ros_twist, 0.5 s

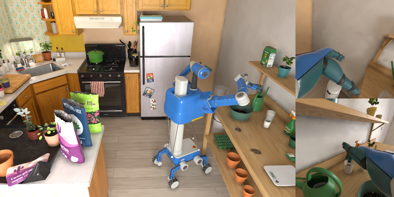R 542 -362 223, 66 -5 -75, 6 -99 12, 0, tips 64 95 79, 23 80 105, 5 84 111. L 455 228 236, 44 -73 -53, -87 -48 -6, 96, tips 15 12 123, 21 -106 124, 4 -106 125. Base. Camera -1229 -1535 1150, 39 79 -48, 90 -44 0

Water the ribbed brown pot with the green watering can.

right_twist: {linear: {x: 0.093, y: 0.010, z: -0.066}, angular: {x: 0.01, y: -0.02, z: 0.02}}
right_gripper: {position: 0.000}
right_thumb: {thumb_x: 0.000, thumb_y: 0.000, thumb_z: 0.000}
right_index: {index_x: 0.000, index_y: 0.000, index_z: 0.000}
right_middle: {middle_x: 0.000, middle_y: 0.000, middle_z: 0.000}
left_twist: {linear: {x: 0.000, y: 0.000, z: 0.000}, angular: {x: 0.00, y: 0.00, z: 0.00}}
left_gripper: {position: 0.096}
left_thumb: {thumb_x: 0.000, thumb_y: 0.000, thumb_z: 0.000}
left_index: {index_x: 0.000, index_y: 0.000, index_z: 0.000}
left_middle: {middle_x: 0.000, middle_y: 0.000, middle_z: 0.000}
cmd_vel: {linear: {x: 0.000, y: 0.000}, angular: {z: 0.000}}
